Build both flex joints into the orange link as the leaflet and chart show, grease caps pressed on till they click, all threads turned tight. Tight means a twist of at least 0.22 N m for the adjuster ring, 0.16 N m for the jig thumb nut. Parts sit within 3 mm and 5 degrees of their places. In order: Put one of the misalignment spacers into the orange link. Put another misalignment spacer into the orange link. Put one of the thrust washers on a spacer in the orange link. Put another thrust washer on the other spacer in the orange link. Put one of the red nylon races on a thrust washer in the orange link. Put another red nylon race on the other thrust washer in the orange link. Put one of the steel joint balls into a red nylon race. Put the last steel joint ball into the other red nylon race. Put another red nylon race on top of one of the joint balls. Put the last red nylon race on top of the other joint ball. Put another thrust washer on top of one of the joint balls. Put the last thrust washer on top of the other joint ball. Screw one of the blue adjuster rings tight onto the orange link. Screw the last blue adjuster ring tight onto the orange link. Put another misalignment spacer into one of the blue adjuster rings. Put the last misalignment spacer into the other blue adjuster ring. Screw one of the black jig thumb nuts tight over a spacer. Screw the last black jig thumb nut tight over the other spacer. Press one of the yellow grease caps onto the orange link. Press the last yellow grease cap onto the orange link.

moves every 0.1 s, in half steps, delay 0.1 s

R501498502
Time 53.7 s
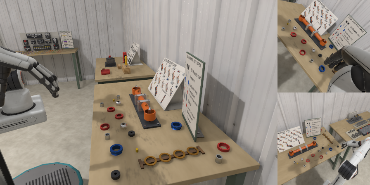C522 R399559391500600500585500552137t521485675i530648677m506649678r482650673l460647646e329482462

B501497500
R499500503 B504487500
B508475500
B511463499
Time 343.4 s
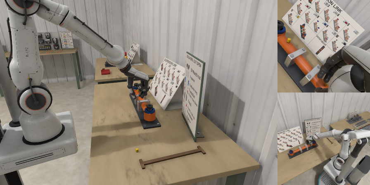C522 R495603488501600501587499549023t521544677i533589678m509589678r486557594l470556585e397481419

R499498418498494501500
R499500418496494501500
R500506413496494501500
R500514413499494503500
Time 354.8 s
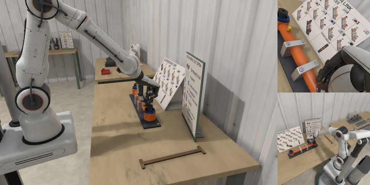C522 R508612485500600500574500567000t522555676i534575678m509574677r485561580l468560572e413485425

hold
hold
Rt501516495
Rt500506497i499501499m500504499r500499502l501499502
Rt499486500i501517501m500521502r500498504l502497507
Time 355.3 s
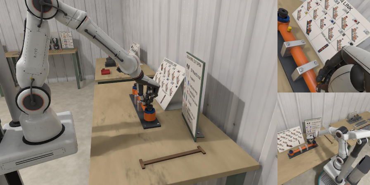C522 R508612485500600500574500567000t522555676i534576678m509574677r485561580l468560572e413484425

Rt499474501i501524501m500529502r501497512l501498507
Rt499473501i500525500m500520500l500499505
R497496499t500483500i499516499m500514499
R497478499r500500503l500500502
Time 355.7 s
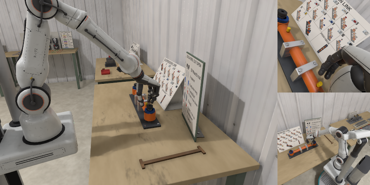C522 R508611485500600500575500567055t521527677i534604678m509603677r486558592l469557580e413484425

R497456497t500498500r500499502l501500502
R486440496l501500502
R470434493l500500502
R438440485l500499502
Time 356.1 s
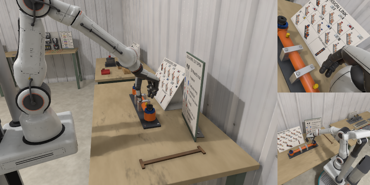C522 R505600485500600501575499567061t521525677i533607678m509608678r486557594l469557582e404482421

R415454481
R422468482l501499501
R445478487
R472490493
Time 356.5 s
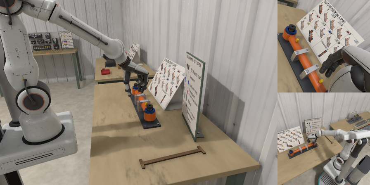C522 R491592481501600501575498566061t521525677i533607678m509608678r486557594l470556584e389481414

hold
hold
hold
hold
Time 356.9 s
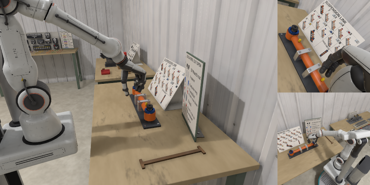C522 R489591481500600500575500567061t521525677i533607678m509608678r486557594l470556584e386481412

hold
hold
hold
hold
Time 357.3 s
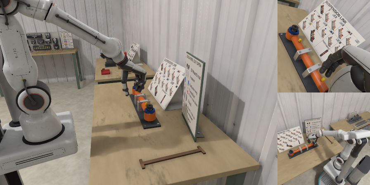C522 R488591481500600500574500567061t521525677i533607678m509608678r486557594l470556584e386481412

hold
hold
hold
hold
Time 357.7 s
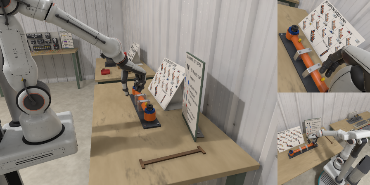C522 R488591481500600500574500567061t521525677i533607678m509608678r486557594l470556584e386481412

done
